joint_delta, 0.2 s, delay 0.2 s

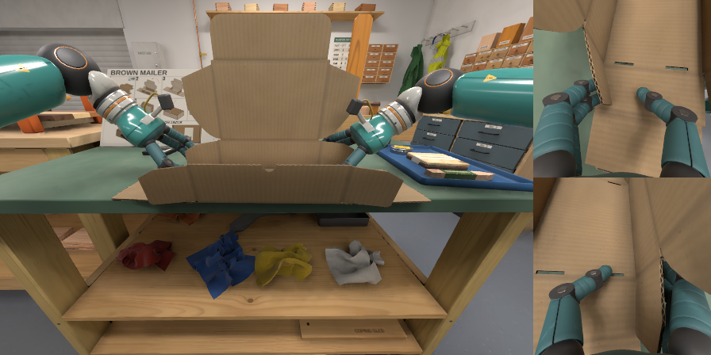R joints 61 52 -35 84 -79 62 -161, 580 -124 872, 17 74 -64, 97 -1 25, 39, tips 0 -23 143, 12 36 147, -12 32 147. L joints 54 44 -15 89 -100 82 -147, 568 167 874, 18 -62 -76, -98 -10 -15, 45, tips 0 29 145, 12 -34 147, -12 -32 147. Torso joints 439. Base. Head 0 24. Camera 195 0 1012, 91 0 -41, 0 -100 0

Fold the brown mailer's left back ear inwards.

R494494494495489491495498t500496502i500494499m500494499 L504470386730198508752505t500507501i500503500m500501500 B500500500 E500499
